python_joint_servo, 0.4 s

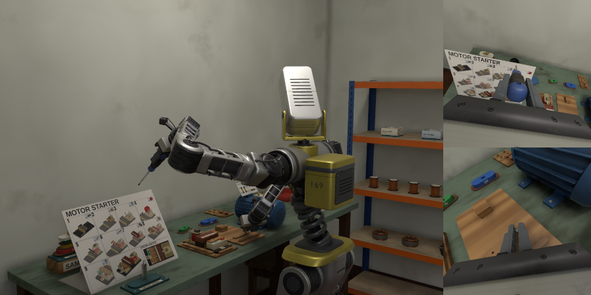R joints 74 31 -124 106 -164 89 134, 460 -212 36, 68 -40 -62, -50 -87 1, 8. L joints 139 72 -116 125 -108 67 57, 483 291 424, 79 0 -61, 0 -100 0, 32. Torso joints 468. Base. Camera -831 1449 717, 65 -75 -14, -76 -65 0
right.servo_j([1.285, 0.540, -2.172, 1.859, -2.856, 1.546, 2.335])
right.gripper.move(0.008)
left.servo_j([2.428, 1.258, -2.027, 2.180, -1.892, 1.173, 0.993])
left.gripper.move(0.032)
torso.move(0.468)
base.move(0.000, 0.000, 0.000)

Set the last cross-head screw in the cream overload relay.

right.servo_j([1.352, 0.497, -2.155, 1.971, -2.816, 1.614, 2.295])
right.gripper.move(0.005)
left.servo_j([2.428, 1.260, -2.028, 2.181, -1.894, 1.171, 0.993])
left.gripper.move(0.023)
